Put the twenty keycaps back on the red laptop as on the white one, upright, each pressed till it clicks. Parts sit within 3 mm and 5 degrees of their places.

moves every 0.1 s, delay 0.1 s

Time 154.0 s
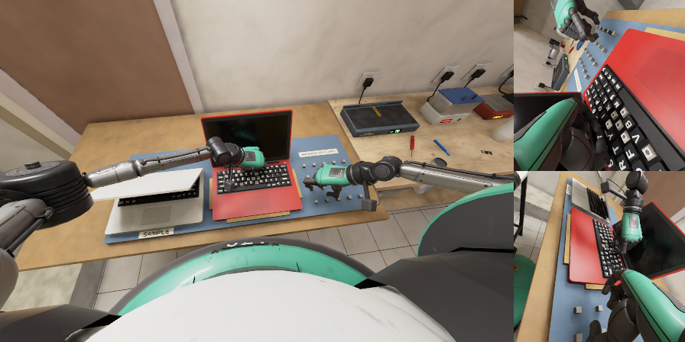C557 R553637317500600500409500541030t516516608i516578609m506543574r490540566l478539559e624545257 L499644345496595532401500488005t518468607i518440608m506456567r490459560l479460555e411568284 E493558

R491481515500505499500t501485515i500513515 Lt500502500i500499500
R490479517500505499500 Lt500503500i500497500
R490479516499505500500t501494504i500505502 Lt500503500
R491479516499505500500t500497501 L499498500500500501500t500506500i499492500m500500501r500500501l500500501
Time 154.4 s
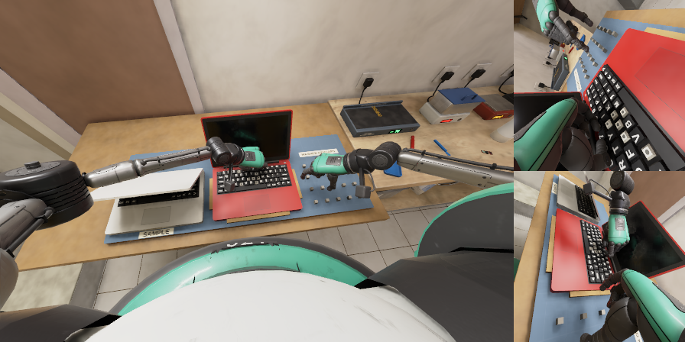C557 R549629323501600499412501547053t516500624i515593625m506543574r490540566l478539559e624546258 L499644345496595532401500488007t518470607i518439607m506456567r490459560l479460555e411568284 E493558

R491479517500506500500t499498500 L497496499t499510500i498486500m500500504r500500502l500500502
R490480517500506499500 L493495499500500503500t498511500i498485499m500500505l500500503
R490479517500505499500t499499500 L490495499500500505500i499491500m500500505r500500502l500500502
R490479516500505500500 L487496499499500506500r500500502l500500502
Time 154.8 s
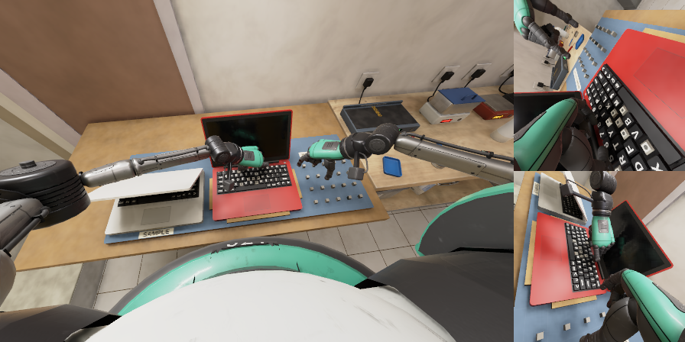C557 R546621330502600499416502554057t516498624i515596626m506543574r490540566l478539559e622549260 L497643345493594532401497488025t516481607i516424607m506456572r490459562l479460557e410567284 E493558

R491479516500505500500 L486497499499500506500t500501500i500501501r500500502
R491480517500506499500 L489499498499500505500i500501500m500500501r500500502
R491479517500506499500 L492500499499500504500l500501501
R490480517500505500500 L495502499r500501501
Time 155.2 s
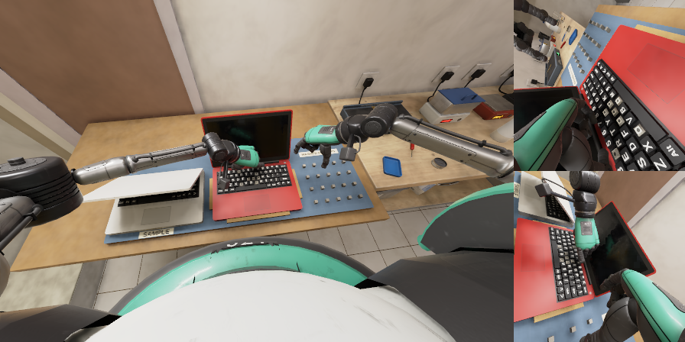C557 R542613336502600498420503560057t515497625i515596626m506543574r490540566l478539559e620553264 L492642344486594531401490488028t516483607i516424608m506456574r490459565l478460558e408565284 E493558

R490479517499505500500 L498503500r500501501
R490480516499505499500 L499508500500500501500l501500501
R491479516499506499500 L500511500
R491480517499506498500 L500515500
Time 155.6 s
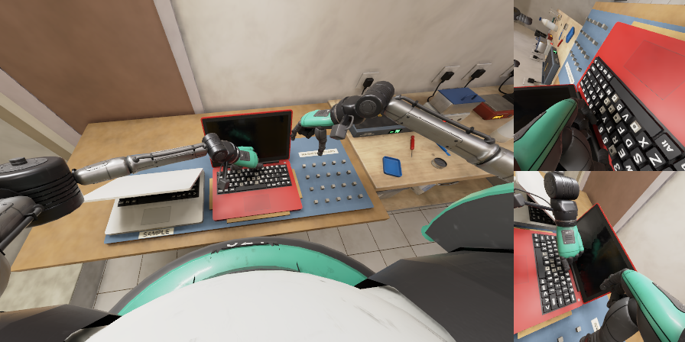C557 R538605343503600497425504566057t515497625i515596626m506543574r490540566l478539559e616558270 L491644345485594531401488488027t516483607i516425606m506456574r490460566l479461559e409565284 E493558

R490480518499505498500 L498519499
R489481519498505498500 L497519498i499497504
R490481519498506498500 L496514497i498495506e502501501
R490481520498506498500 L496501497i498493507
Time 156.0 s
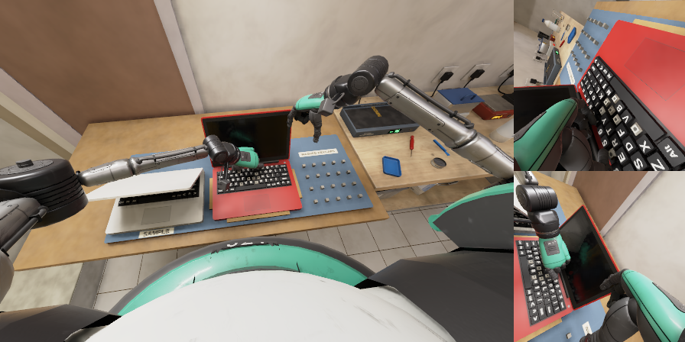C557 R534596350505600494430507571057t515497625i515596626m506543574r490540566l478539559e610561279 L492645346487594532401491488025t516483607i517428603m506456574r490460566l479461560e410566285 E493558

R490482520498506498500 L496488495498499503500i498492508
R489484521498506498500 L497480485498497501500
R489485521498506498500 L497478473499493499500i499497502
R488489521498506498500 L496485454497489496500i501502498
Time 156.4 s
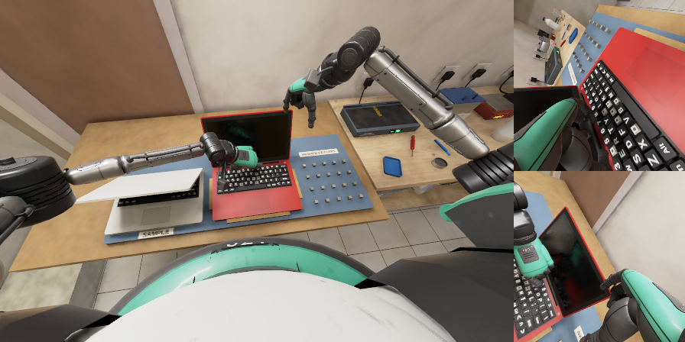C557 R531590356507599491436511576057t515497625i515596626m506543574r490540566l478539559e602562287 L491641342486594530402489486029t516483607i515420611m506456574r490460566l479461560e406564283 E493558

R487494521498507498500 L495493441496486494500i501503497
R488501521498507498500 L494501435496484493500i501503497
R489506519498506498500 L494507437496484493500
R492508516499505499500 L495512449497487494500
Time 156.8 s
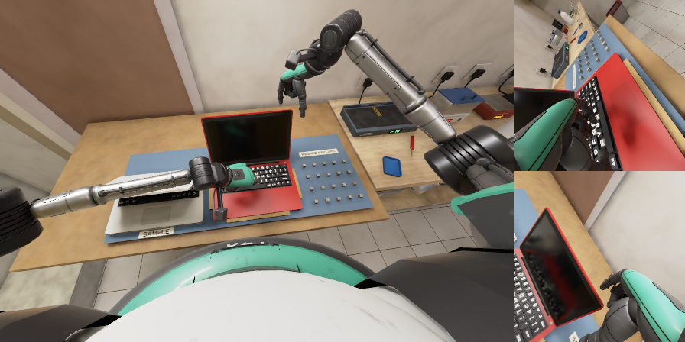C557 R526588366509599486445516582057t515497625i515596626m506543574r490540566l478539559e593562296 L488637318488597522406497466028t516483607i516423608m506456574r490460566l479461560e396567271 E493558

R494507512499504499500 L497514463498491496500
R497505507 L499510481
L500504493
hold
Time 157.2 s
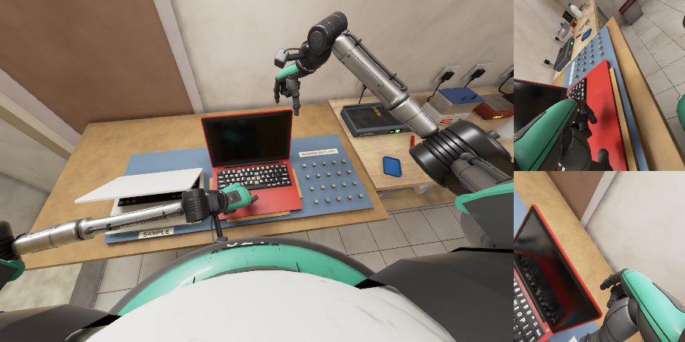C557 R523590371509598484449518584057t515497625i515596626m506543574r490540566l478539559e588562299 L487642305491598519410500456028t516483607i516424608m506456574r490460566l479461560e391572259 E493558

hold
R501509494 L500507500
R501518489 L500513500
R502523486 L500515499
R502519487 L500512500
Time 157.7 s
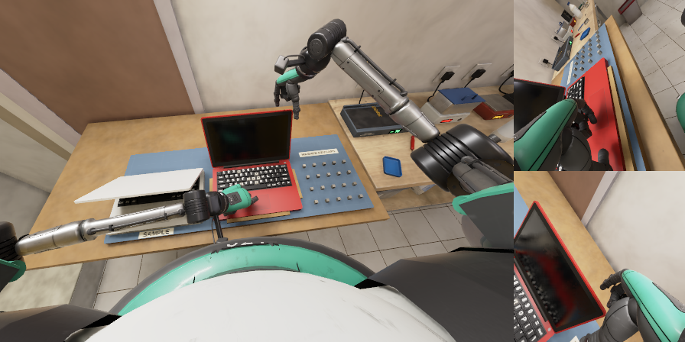C557 R524594368509598485449518584057t515497625i515596626m506543574r490540566l478539559e589564297 L487644305491598519410500456028t516483607i516424608m506456574r490460566l479461560e392573259 E493558

R502512489e510502492 L500509500
R501504490 L499508499e502501502
R501498488500500500500 Le501500502
R501494483 L499508499i500499502
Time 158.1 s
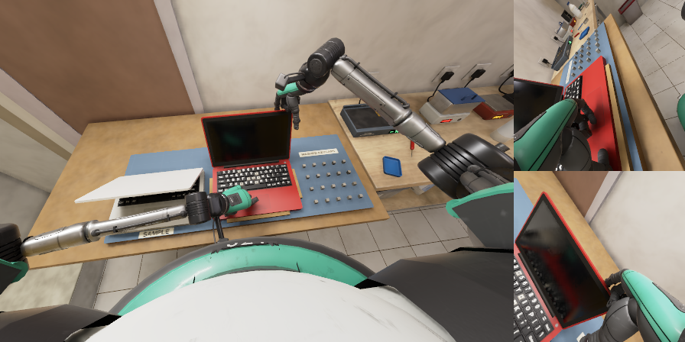C557 R524599365509598485449517584059t515497625i514599625m506543574r490540566l478539559e593565294 L487646306491598519410501456027t516482606i516425606m506456574r490460566l479461560e393574259 E493558

R502491476497500499500i502494501
R502489469495500497500i503493501 Lt501500500
R502490466493499496500 Li499498503
R502492466493499496500i503493502 Li499497503
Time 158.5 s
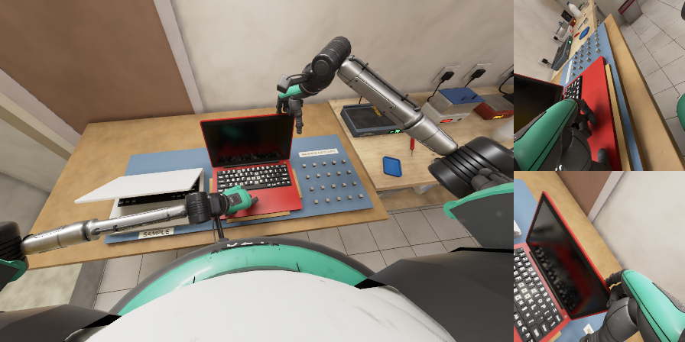C557 R525596356510598483450520584058t515497625i514599624m506543574r490540566l478539559e596564292 L487646306491598519410501456026t515482606i516425606m506456574r490460566l479461560e392573259 E493558

R502495466492499496500 Lt501501500
R502497465492499496500i502493502
R502500465492499496500i503492502 Li499496504
R501503466492499496500 Li499495504
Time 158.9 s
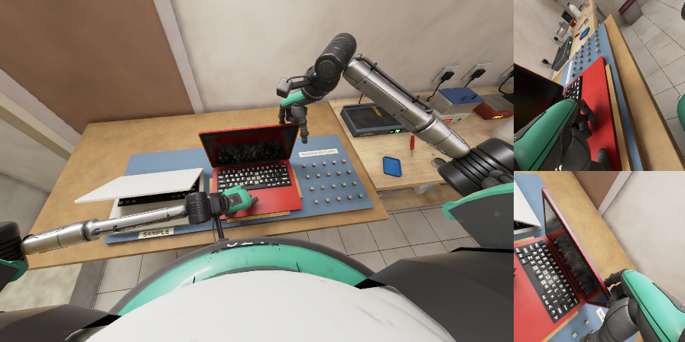C557 R527593342516595474451530582058t515497625i514598625m506543574r490540566l478539559e599564290 L487646306492598519410501457026t516482606i517425606m506456574r490460566l479461560e392573259 E493558

R501506467491499495500i503492502
R502508467491499495500i502493501 Lt502501500i499494504
R502511469492499496500 Lt502501501
R502513470492500496500 Li499493505
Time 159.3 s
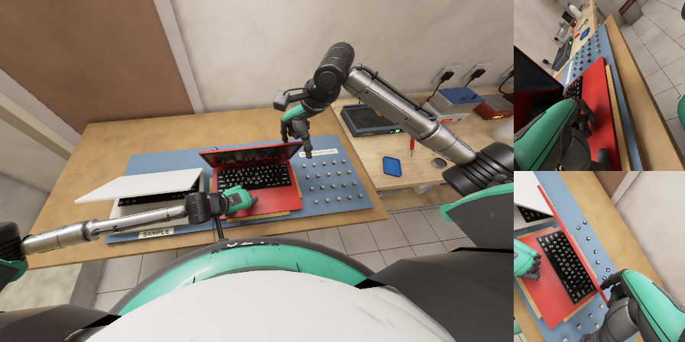C557 R528595329521591465453541578057t515497625i516595626m506543574r490540566l478539559e600564288 L488646306492598519410501457026t516482606i516426606m506456574r490460566l479461560e392573259 E493558

R502515474494500497500i501496501
R502514478496499498500 L498509498
R502512483497499499500i501497501 Lt502502500i499492504
R501510488i501498500 Lt501502500
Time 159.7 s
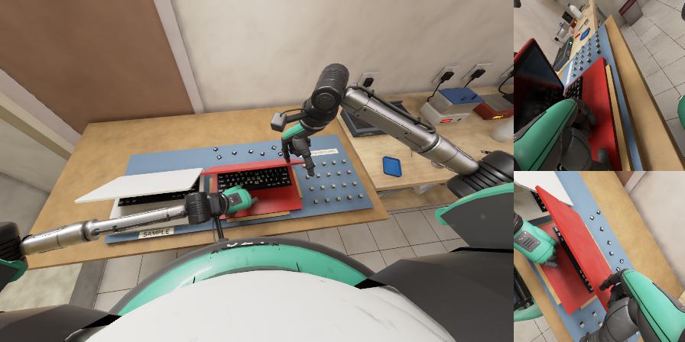C557 R528600319525588459455548575056t515497625i516594626m506543574r490540566l478539559e602566285 L488646306492598520410502457026t516482607i516425607m506456574r490460566l479461560e392573259 E493558

R501506494
Ri500498500 Li499492504
L499509498499499502500
Ri500499500 Li498491505
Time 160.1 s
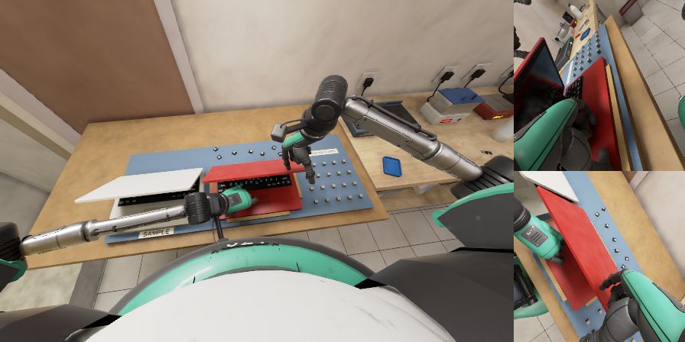C557 R529603315525587457455550574056t515497625i516594626m506543574r490540566l478539559e603566283 L488646306493598520410502456027t517482606i516425607m506456574r490460566l479461560e392573259 E493558

hold
R500497502t500505500i500495499 L499504498t500496500i500503502
R500492504t500508498i500489491 L499495498t500495500i500504501
R500482501t500511491i500488486 L502487493i501505500
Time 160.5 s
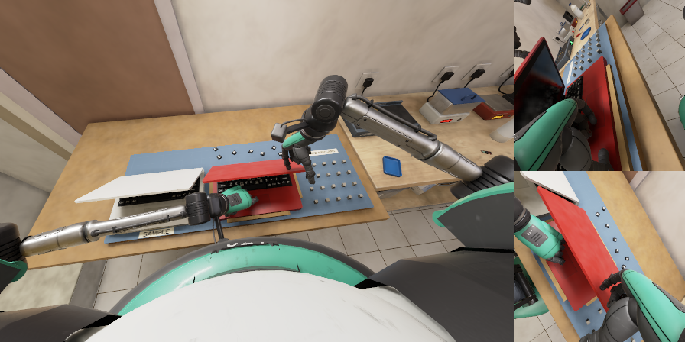C557 R529602315526587457455550574055t515498625i515593625m506543574r490540566l478539559e603566284 L487646306492598520410502456027t517482607i516424608m506456574r490460566l479461560e392573259 E493558

R501470491t500511486i501489484e502489507 L506480484499501501500t500497500i501506499
R501473491502498500500t501510485i501491490e506486505 L511470476498501500500
R500491503504493502500t501510489i501490495e506490501 L514458474498501499500i500503500
R499509518506488504500t502512494i501491499 L515447485497501499500t500499500
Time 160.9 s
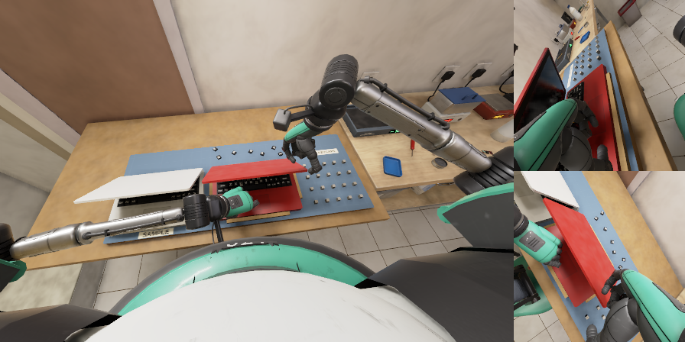C557 R529593313526587458454549574032t516513612i516577609m506543574r490540566l478539559e604563285 L489639299491598518410500456019t517477606i517431608m506456574r490460566l479461560e391572258 E493558

R499519528508483506500t501510498i501495500 L512443501497500499500t501497500
R500522533509481508500t500504499i500497500 L508444518496498499500t500500499i500502499
R499524534509480510500 L502447530496496498500t500497499i501504498m500500497r500500498l500500498
R499525532509480511500 L496457540497494498500t500500499i500501500m500501500r500500501l500500499e502479524
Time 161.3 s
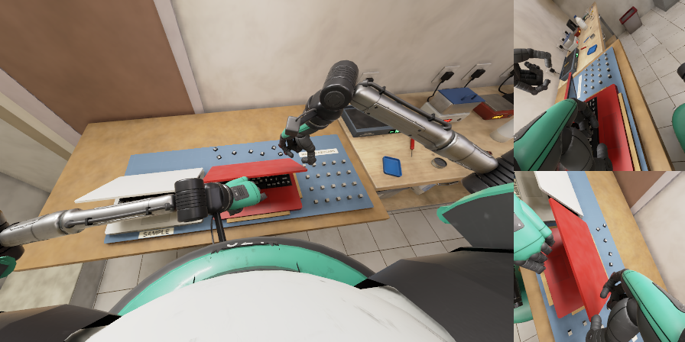C557 R528599323526592473436538567017t517524607i517569608m506543574r490540566l478539559e606562284 L494617298493599514410500456016t517475606i517432608m506456574r490460566l479461560e391568264 E493558

R499526530509480511500t500502500 L490469549497492498500t500498500i500502500m500500499r500500499l500500499
R500528529508480511500t500499500i500499500 L487487555497490498500t500499501i499498501m500500502r500500501l500500501
R500530529507481512500t500502500i500496499m500500498r500500498l501500498 L485507557497489498500
R500531529506480511500i500499500m500500501r500500501l501500500 L485524555498489498500
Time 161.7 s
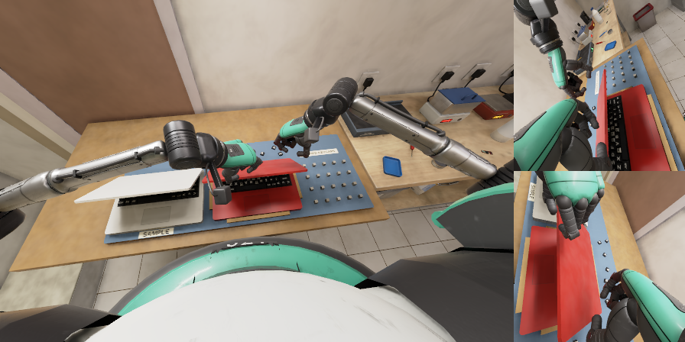C557 R528610336517598489415521549016t517525606i517568608m506543574r490540566l478539559e607564281 L491604317494599509415500447013t517474606i517435607m506457573r490460565l479461559e392562272 E493558

R499532529504480507500i500498499m499500500r500500499 L485534552498489498500i500499500
R498533529502479505500t501501500i500502500m500500501r500500501l500500501 L485538549499489498500
R498533529501479503500 L485542547499489498500
R499534528501479503500 L485544545499490498500
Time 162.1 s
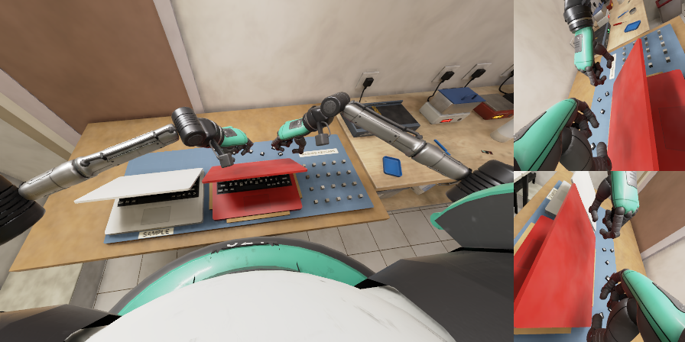C557 R527623348508600498403508524014t517526606i517566607m506543574r490540565l479539559e601569283 L485616338496600504424500435014t517473607i517433608m506456574r490460566l479461560e397565275 E493558

R499533528501479503500 L486544544499490498500
R500533527501480503500 L487544542500490498500
R500531525501481503500 L488543539500490499500e525509512
R500528521500483503500 L489538534500491499500
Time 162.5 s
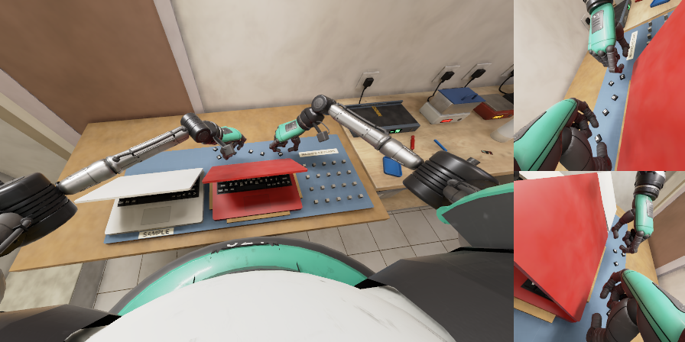C557 R526636360503600499400503495014t517526606i517568607m506543574r490540566l479539559e586573292 L480633356499600501434500425014t517473607i517432608m506456574r490460566l479461560e405570278 E493558

R500523517500486502500 L491530528500493499500
R500516511500491501500 L494521517500495499500
L497511507501498500500
L499503501
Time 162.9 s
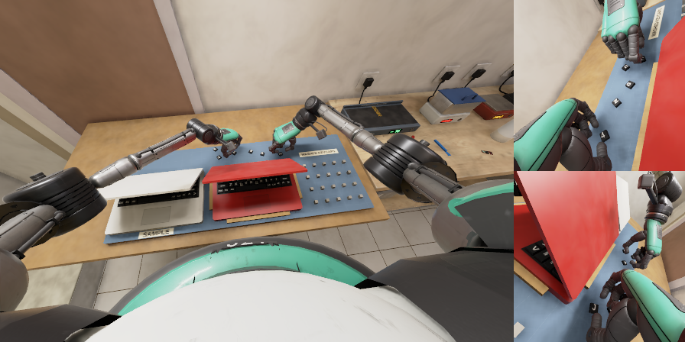C557 R526645366499600499403499476014t517526606i517568607m506543574r490540566l479539559e569571301 L477645366500600499442499419014t517473607i517432608m506456574r490460566l479461560e415572282 E493558

R502500499
hold
hold
hold
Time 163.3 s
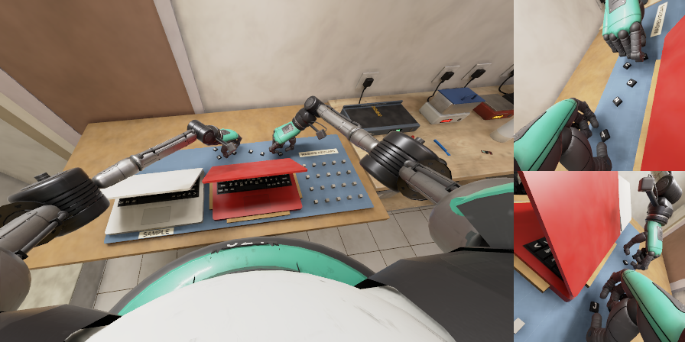C557 R526646367500600500403500475014t518526606i517568607m506543574r490540566l479539559e568571302 L477646368500600500443500418014t517473607i517432608m506456574r490460566l479461560e415573283 E493558

R500500501
hold
hold
hold
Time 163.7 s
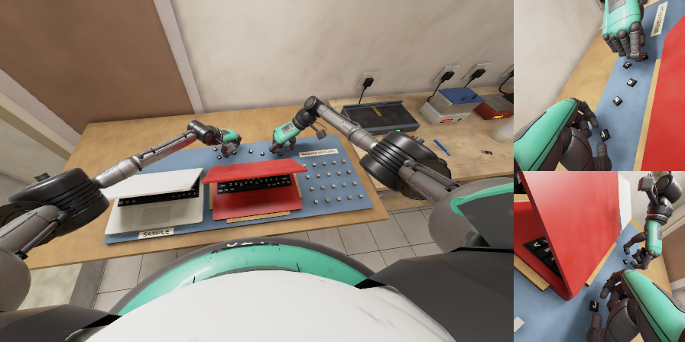C557 R526646367500600500403500475014t518526606i517568607m506543574r490540566l479539559e568571302 L477646368500600500443500418014t517473607i517432608m506456574r490460566l479461560e415573282 E493558

R498504500500498500500t500501500 L501506503500499500500t500499500
R496509499501497500500t500503499i500497499m500500499r500500498l500500499 L502511505t500497499i500503499m500500499r500500499l500500499
R496510499t500501500i499500500m500500501r500500501l501500500 L503513504500499500500t501498500i500502500m499500500r499500500l501500500
R498508499t500502499i500498499m500500499r500500499l500500499 L501509502i500501500m499500500r499500500
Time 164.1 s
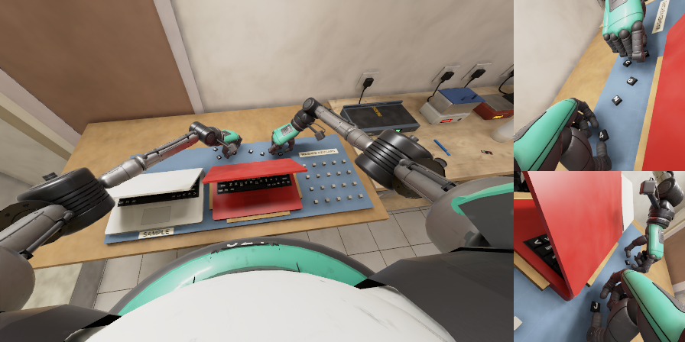C557 R525648367500600500404500473013t518527606i517567607m506543574r490540566l479539559e566570303 L477649369500600500443500418013t517472606i517433607m506456574r490460566l479461559e417573283 E493558

R500504500t500500501i500499501m500500501r500500501l500500501 Lt500497499i500502499m500500498r500500498l500500499
Rt500501500i500499500l500499500 Lt500501500i500501500m501500500r501500500l500500501
Rt500503499i500497499m500500497r500500498l500500498 Lt500499499i500502499m500500499r500500499l500500499
Rt500500501i500500501m500500501r500500501l501500500 L500500500t500498499i500503499m500500497r500499498l500500497
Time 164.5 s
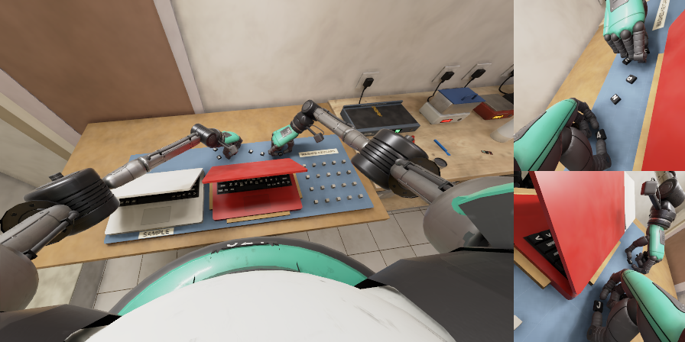C557 R525650367500600500404500473011t518528606i517566607m506543574r490540566l478539559e564570303 L478651369500600500444500417009t517470606i518435607m506457573r490460565l479461559e419574283 E493558

Rt500499501i500500501m500500501r500500501l500500501 Lt500499501i500501501m500500501r500500501l500500501
Rt500503501i500496501 Lt500497501i500503501l500500501
Rt500504500 Lt500497501i500503501
Ri501495500 Li500504501
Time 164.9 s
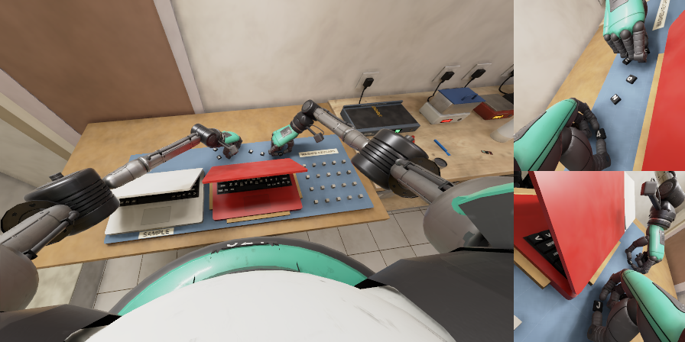C557 R525650367500600500404500473008t518530607i518563608m507543574r490540566l478539560e564570303 L478651369500600500444500417006t518468607i518437607m506457573r490460566l478461559e419574283 E493558

Rt500503500i501495500 Lt500497500i501505500
Ri501495500 Lt500501499i500501499
Rt500499499i500498499r500500499l501500499 Lt500499498i500503498m500500498r500500498l501500499
Rt500502497i500497497m500500497r500500497l501501498 Lt500498498i500503498m500500497r500500497l501500497
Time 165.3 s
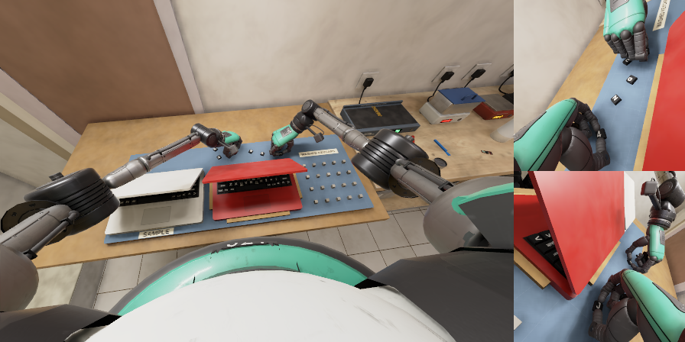C557 R525650367500600501404500473004t517532607i518560609m507543574r490540566l478539560e564570303 L478651369500600500444500417004t517467607i518439608m506457574r490460566l478461559e419574283 E493558

Rl501500497 Lt501496499m500500497
Rt501505498i501496498m500500497r500500497l501500497 Li501504499m500500497r500500497
Rt500504499m500500497r500500497l500500497 Lm500500497r500500497l500500498
R499497500i501494498m500500497r500500497 L500498500m500500497l500500498
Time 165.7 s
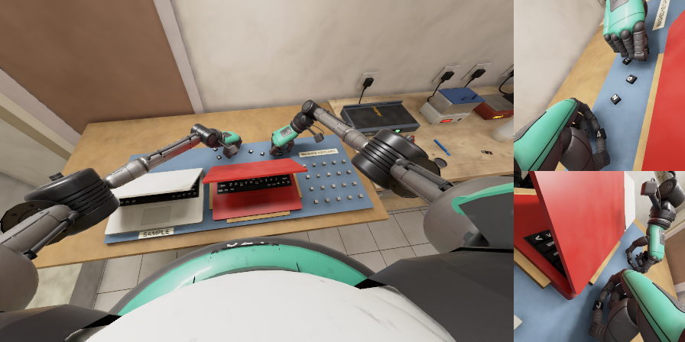C557 R525650367500600500404500473004t518533606i518560608m507543571r490540563l479539557e564570303 L478651369500600500444500417004t518467606i518439608m507457571r490460563l479461556e419574283 E493558

R499493500m500500497r500500497l500500498 L500494500t500496498m500500497r500500497l500499498
R503490499500504500500m500500497r500500497l501501498 L496489499500498500500
R508489498500511500500 L489485498500495500500m500500497r500499498l500499498
R514488496499519500500m500500497r500501498l500501498 L478485496500492500500
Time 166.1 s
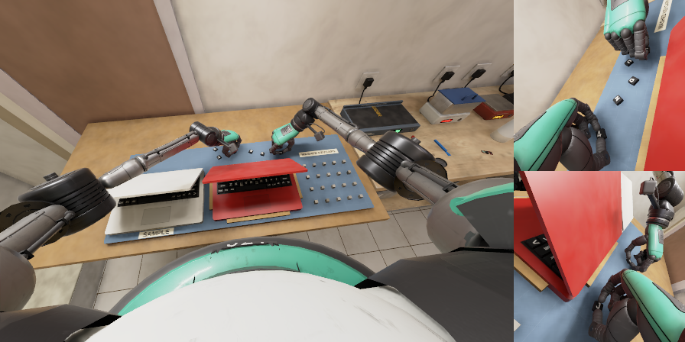C557 R525648367500600501403500474004t518532607i518560608m507543568r490540560l479539554e567571302 L477649369500600500444500417004t518467606i518440608m507457567r490460560l479460554e417573283 E493558

R518487494500525500500 L470485494500489500500
R521489493500529500500e549505470 L463489492500486500500m500499499r499499499l500499499
R522493492500531501500m500501499r499501499l500501500e545502470 L461494492500485500500
R521498493500532501500 L460499492500485500500
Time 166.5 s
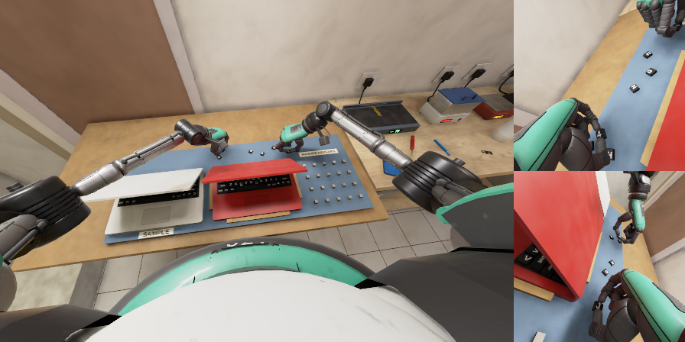C557 R532643365501600500400501506004t518532607i518559608m507543565r490541558l479540552e584574292 L466643367500600500457500410004t518467606i518440608m507456565r490459558l478459553e408572278 E493558

R521503493500532501500 L460503492500485500500
R520507493500530501500 L463507492500486500500
R519512492500527501500 L467512493500488500500
R514514494500520500500 L477515494500491501500
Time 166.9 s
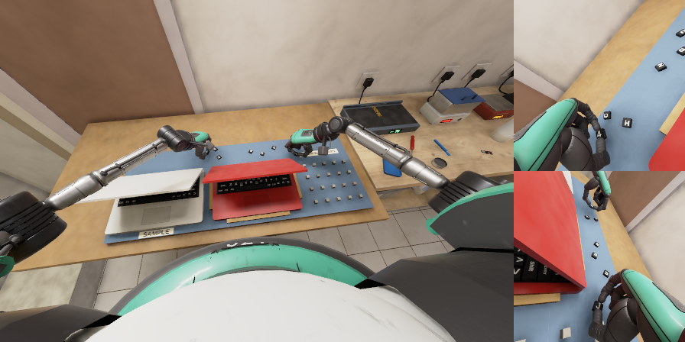C557 R540644362500600500412500548005t518532607i518559608m507544564r490541558l478541552e598574281 L450644364500600500477500403004t518467606i518440608m507456564r490459558l478458552e400573271 E493558

R507513497500510500500 L488514497
R502511499 L498512499
R500510500 L500509501500500500500
R500506500 L501506500
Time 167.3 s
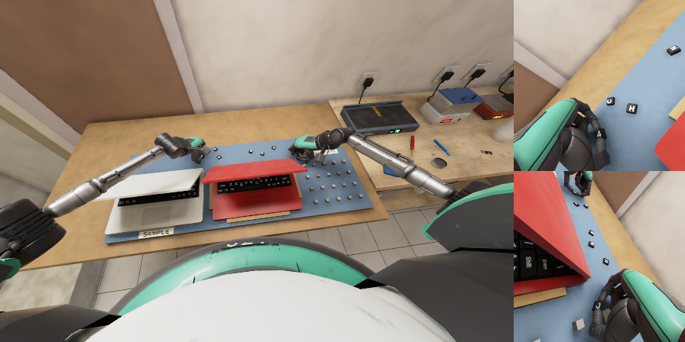C557 R544650360500600500422500563005t518532607i518559608m507544564r490541558l478541552e600575276 L444650363500600500485500401004t518467606i518440608m507456564r490459558l478458552e399574268 E493558

R499502500
hold
hold
L500501500
Rt501503498i501496498r500501500 Lt500497499i500503498r500499500
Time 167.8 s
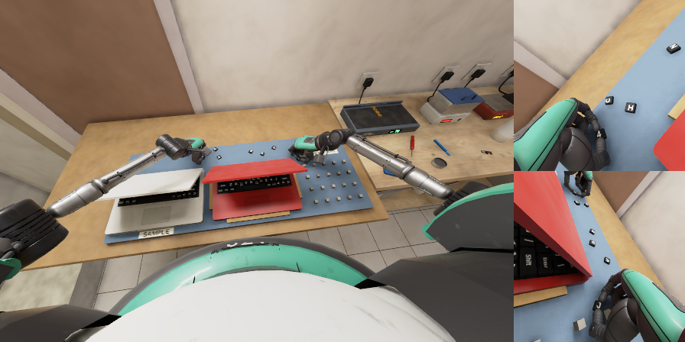C557 R544651361500600500422500563005t517532607i518560608m507544564r490541558l478541552e600576277 L444651363500600500485500401005t518467606i518440608m507456564r490459558l478458552e400575268 E493558

Rt500501499i500499499 Lt500499500i500501500
R500500500t500499500i500501500r500499500 L500500500t500501500i500499500r500501500
Rt500498500i500501500r500499500 Lt500502500i500498500r500501500
Rt500497500i500502500 Lt500502500i500497500
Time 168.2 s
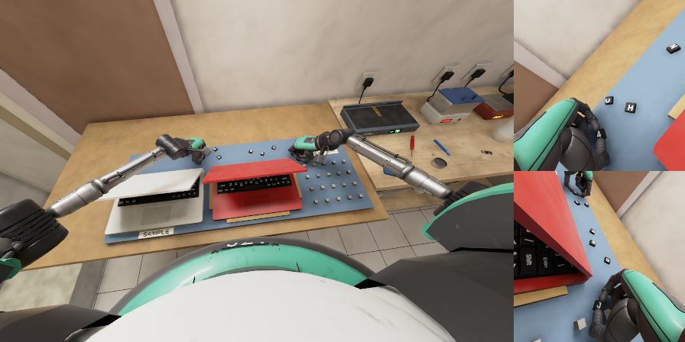C557 R544651361500600500422500563005t518532606i518560608m507544564r490541558l478541552e600576277 L444651363500600500485500401005t518468606i518439608m507456564r490459558l478458552e400575268 E493558

Rt500497500i500503500 Lt500503500i500497500
R500499500t500494500i499507500m500500502r500500501l500499501 L500499500t500505500i500493500m500500502r500500501l500501501
R500494500t500497500m500499505r500500502 L500494500i499493500m500501505r500500503l500502504e496495502
R498489501m500499507r500501504l501498503 L501489500500501500500i499496500m500501507r500501504l500500503
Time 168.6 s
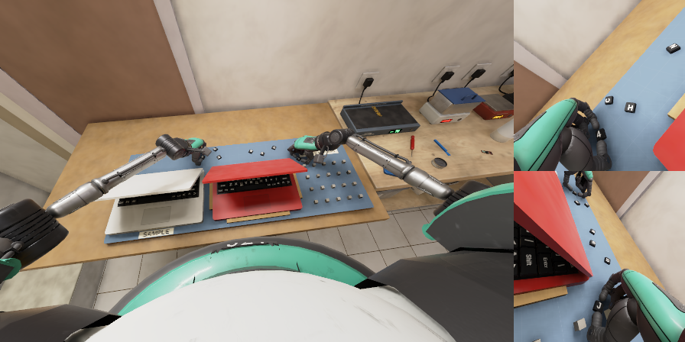C557 R544650360500600500422500562013t518527607i518565608m507544565r490541558l478541553e600576277 L444651363500600500485500401012t518472606i518434607m507456565r490459558l478459553e400575268 E493558

R488483505500499500500m500500506r500499505l501498503 L506485501500508500500m500500506l500500503
R475481511500497500500m500500505l501498503 L513485502500518500500i500501500m500500505r500500502l500500503
R459482516500496500500r500499503l501499503 L520487502500527500500i500501500r500500502l500500502
R447486519500495500500r500500502l500500502 L524490501499533500500r500500502
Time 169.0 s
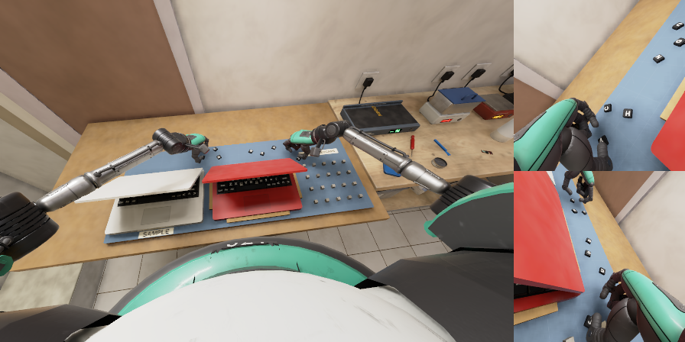C557 R537644364500600500420500561014t518526607i517568608m507544573r490540563l479538557e599575279 L447645363500600501469500405015t518474606i517432607m507456573r490460562l478460557e398571270 E493558

R439495515500495500500r500500502 L527496500499537500500r500500502l501500501
R438504508500495500500r500500502l500501501 L527501500499537499500r500500502
R450511498 L523507499500530499500r500500502
R466513492501499500500l500500501 L517508499500522499500l500501501
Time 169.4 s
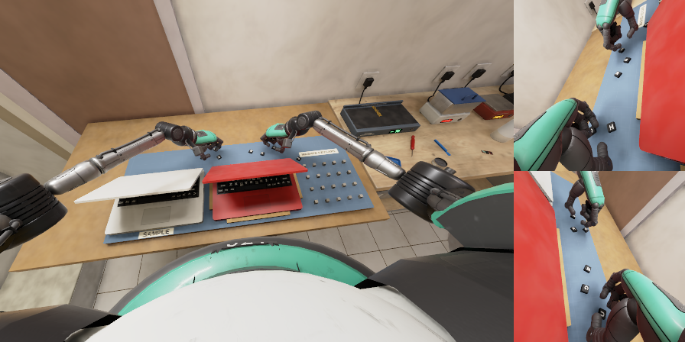C557 R514643368500600499416500555014t518526607i517568608m507543574r490540566l479539559e584578289 L458644363500600500428500431014t518474606i517432607m507457574r490460565l478460558e401568276 E493558

R484509493l500500501e493502501 L509506498500512500500r500500501
R494504496 L504502499500505500500m500500501
Ll501500501
hold
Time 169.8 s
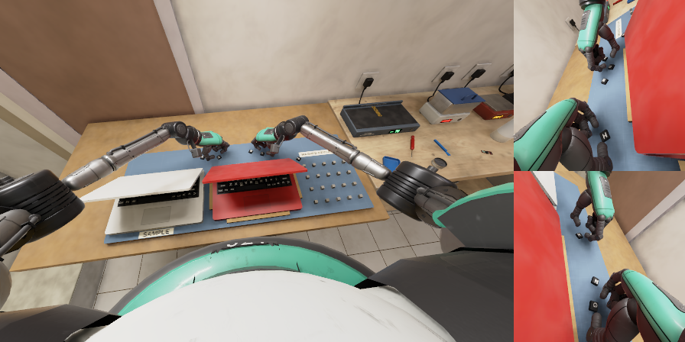C557 R507646367500600500416500555014t518526607i517568608m507543574r490540566l478539559e578580290 L461647363500600500418500442014t518474606i517432607m507457574r490460566l478461559e406569280 E493558

hold
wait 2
R501499499
hold
hold
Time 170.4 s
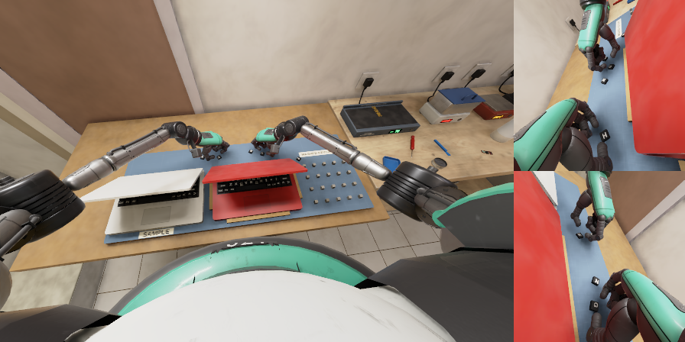C557 R507646366500600500416500555014t518526607i517568608m507543574r490540566l478539560e579580290 L461647363500600500418500442014t518474606i517432607m507457575r490460566l479461560e407570279 E493558

hold
R497506502500499500500t500501500i500499500 L501505502500499500500t500497500i500502500
R495511503500498500500t500503499i501497499r500500499l501500499 L502509503t500498500i500501500m500500499
R495512503t500502500i500498500r500501500l501500500 L503510502500499500500t500496499i501503499m500500497r500500497l500500498
R498508502500499500500t500502499i500498499r500500499 L501508501t500499500i500501500m499500500r500499500l500501500
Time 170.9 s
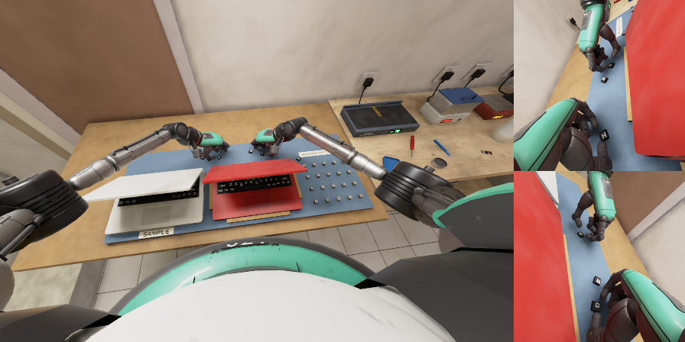C557 R507648367500600500416500554012t518527606i517567608m507543574r490540566l478539559e577580291 L462649363500600500419500442012t518472606i517434607m507457574r490460566l479461560e408570280 E493558

R500504500t500500501i499500500r500500501 Lt500499499i500502499m499500500r500500499l500500499
Lt500500501i500501501m500500502r500500502l500500501
Rt500499500 Lt499500500i500501500r500500501
Lt500497499i500503499m500500498r500500498l500500499
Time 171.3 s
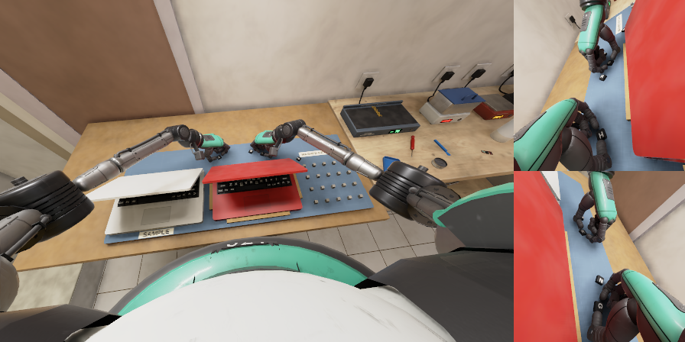C557 R506651367500600500415500553010t518529607i517565608m507543574r490540566l479539559e575581291 L462651364500600500419500441010t518471606i518435607m506457574r490460565l479461559e409571280 E493558

Rr500500499 L500500500t500499500i500501500m500499500r499500500l501500500
Rt500505500i501495500 Lt500499501i500501501r500500501
Lt500497501i500504501m500500502l500500501
Lt500496500m500500501
Ri500495500 Li501505500
